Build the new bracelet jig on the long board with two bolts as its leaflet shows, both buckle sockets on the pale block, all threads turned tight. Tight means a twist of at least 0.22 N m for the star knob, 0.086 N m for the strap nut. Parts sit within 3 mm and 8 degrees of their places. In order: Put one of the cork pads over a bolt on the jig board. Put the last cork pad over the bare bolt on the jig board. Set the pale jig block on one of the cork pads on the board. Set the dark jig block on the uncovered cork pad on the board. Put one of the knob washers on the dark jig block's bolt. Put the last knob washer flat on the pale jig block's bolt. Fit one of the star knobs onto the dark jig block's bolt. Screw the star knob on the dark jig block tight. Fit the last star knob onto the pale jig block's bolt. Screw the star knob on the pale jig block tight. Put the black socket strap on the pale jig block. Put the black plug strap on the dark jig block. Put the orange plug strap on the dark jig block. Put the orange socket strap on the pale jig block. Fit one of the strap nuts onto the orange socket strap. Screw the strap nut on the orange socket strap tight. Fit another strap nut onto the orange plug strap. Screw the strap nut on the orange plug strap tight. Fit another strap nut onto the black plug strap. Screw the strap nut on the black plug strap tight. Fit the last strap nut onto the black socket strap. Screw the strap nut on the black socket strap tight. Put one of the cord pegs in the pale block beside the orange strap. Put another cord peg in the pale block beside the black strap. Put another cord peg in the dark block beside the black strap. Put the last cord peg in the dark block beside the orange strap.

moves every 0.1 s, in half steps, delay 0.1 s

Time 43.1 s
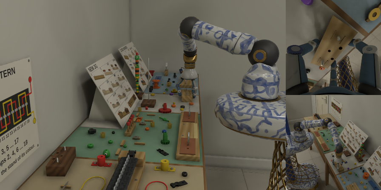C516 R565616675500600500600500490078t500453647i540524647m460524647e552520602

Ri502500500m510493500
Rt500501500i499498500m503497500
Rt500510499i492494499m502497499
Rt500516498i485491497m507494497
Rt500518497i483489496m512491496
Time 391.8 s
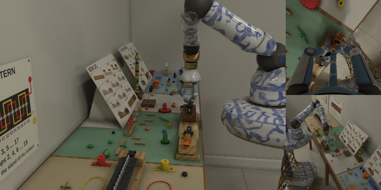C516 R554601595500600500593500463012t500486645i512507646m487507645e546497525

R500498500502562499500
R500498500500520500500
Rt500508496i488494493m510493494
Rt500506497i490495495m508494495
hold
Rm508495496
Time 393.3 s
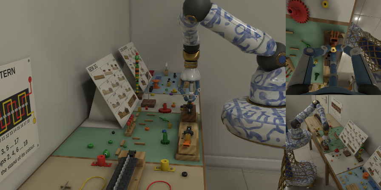C516 R554599595500600500589500454016t500484646i514508646m486508646e547497524

R500500500500408500500t500498500m498501500
R500500500500396500500t500498501
R500498500500392500500t500498501i502501500m498501501e523468520
R500498500500392500500
R500500500500392500500
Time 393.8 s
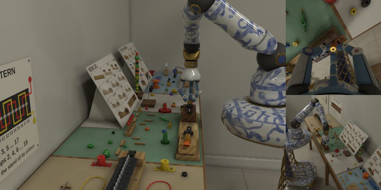C516 R554599595500600500590500544022t500481646i517510646m484509646e552488529

R500500500500390500500e527470525
R500498500500390500500
R500498500500392500500t500499500
R500498500499392498500e525476526
R500500500499392498500
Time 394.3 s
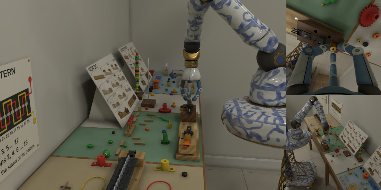C516 R554599595500600500506500600024t500480647i517510646m483510647e560480537

R499500498500392500500
R500498500498392501500e528480526
R500498500500392500500
R500500500500392500500
R500500500500392500500
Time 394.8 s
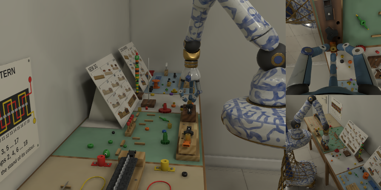C516 R554599595500600500417499555024t500480647i517510646m483510647e568475544

R500500500499390498500
R500498500499392498500e519490522
R498498501500392500500
R500500500500392500500
R502500499500392500500
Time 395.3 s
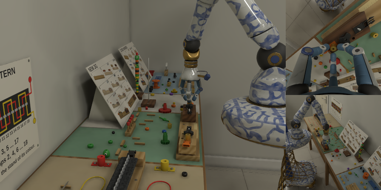C516 R554599595500600500411500455024t500480647i517510646m483510647e575471551

R500506500500392500500
R500510500500400500500e511502523
R500506500500438500500e505502511
R500502500500480500500
hold
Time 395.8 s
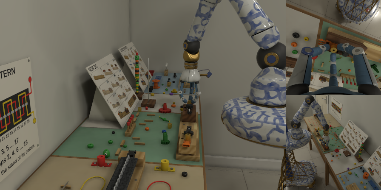C516 R554601595500600500470500405024t500480647i517510646m483510647e578471556

hold
hold
hold
R502500499
hold
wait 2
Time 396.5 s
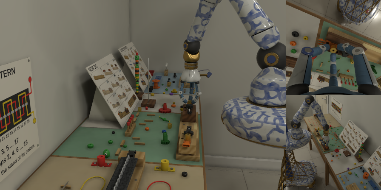C516 R554601595500600500470500405024t500480647i517510646m483510647e578471556

R500500500500502500500t500505500i496498500m505498500
R500500500500506500500
R500500500500514500500t500505500i496498500m504498500
R500500500500526500500t500501499i498499499m502498499
R500500500500548500500t500504498i494497497m507496496
R500500500500574500500t500507496i491495495m510494494
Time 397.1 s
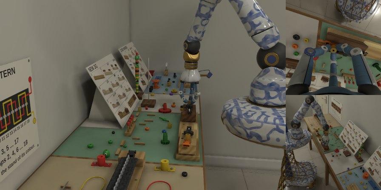C516 R554601595500600500454500411016t500484646i514508646m487508647e577472555

R500500500500592500500t500508496i490494494m511493493
R500500500500602500500t500509496i489494494m511492493
R500498500500608500500t500510495i487494493m512491492e474510473
R500498500500608500500t500511495i486493492m514491492
R500498500500608500500
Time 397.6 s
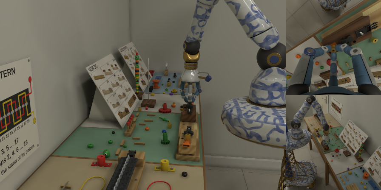C516 R554601595500600500401500485013t500486645i513507645m488507646e571474549

R500498500500608500500e474514473
R500500500500608500500
R500498500500608500500
R500498500500610500500e470518470
R500500500500608500500
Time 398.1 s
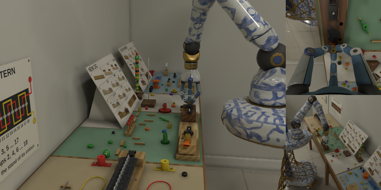C516 R554601595500600500437500578012t500486646i513506645m489507646e563478541

R500500500500608500500
R500498500500610500500i486494493m513490492e472524469
R500498500502610499500
R500500500502606499500
R500500500501608502500e472530474
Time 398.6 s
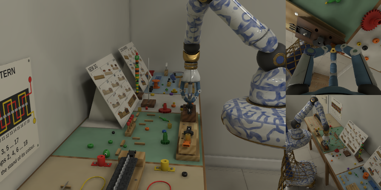C516 R554601595500600500536500593012t500486646i512507645m488507646e555485534

R500500500500608500500
R500500500502608499500
R500500500502610499500
R500500500500608500500e477534480
R501500502500610500500
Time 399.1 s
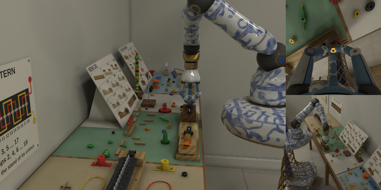C516 R554601595500600500599500514012t500486646i512507645m488507646e548494527

R500500500500608500500
R500500500500600500500e483530484
R501500502500562500500
hold
hold
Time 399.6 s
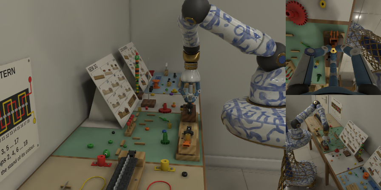C516 R554601595500600500579500439012t500486646i512507645m488507646e545500524

hold
R500498500t500505498i493496497m507495496
R500496500502494499500t500499500i499500500m501500500
R500492500500482500500i501500500m499500500
R500490500500470500500t500499500i501501500m499501500
R501494502500448500500t500498499i502501499m498501499
